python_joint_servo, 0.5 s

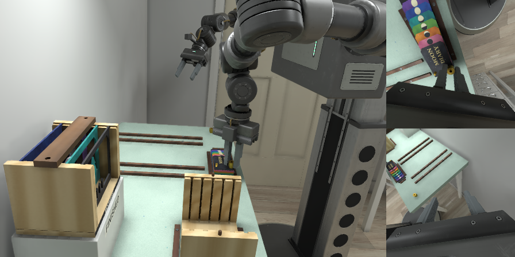R joints 105 93 -115 134 -38 -2 -99, 414 -366 168, 50 50 -71, 71 -71 1, 63. L joints 97 22 -120 129 -64 -11 -123, 379 173 50, 0 0 -100, -69 72 0, 17. Torso joints 706. Camera 662 876 441, -22 -90 -37, -98 21 6
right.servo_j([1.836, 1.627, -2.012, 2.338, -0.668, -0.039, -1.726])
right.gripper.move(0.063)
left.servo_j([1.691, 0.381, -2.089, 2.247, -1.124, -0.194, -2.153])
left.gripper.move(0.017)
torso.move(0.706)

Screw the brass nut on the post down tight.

right.servo_j([1.837, 1.627, -2.011, 2.337, -0.670, -0.038, -1.725])
left.servo_j([1.698, 0.374, -2.103, 2.248, -1.113, -0.196, -2.740])
left.gripper.move(0.009)
